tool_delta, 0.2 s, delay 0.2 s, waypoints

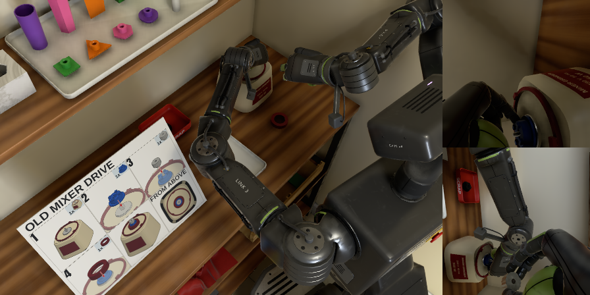R 203 790 731, 14 76 63, -97 -1 23, 17, tips 14 30 124, 24 61 125, 6 61 125, -10 43 56, -22 42 51. L 95 997 980, -30 75 59, -90 -2 -44, 19, tips 15 -23 124, 15 -70 125, 7 -45 63, -10 -43 56, -22 -41 51. Base. Camera 1144, 1 84 55, 100 -1 0

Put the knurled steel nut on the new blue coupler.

R500500500500500500485t501512497i499494498m500494498r500500500l501500500 L485502480501500499512t500508500i500490500m500501509r500502505l501503506 B500500500
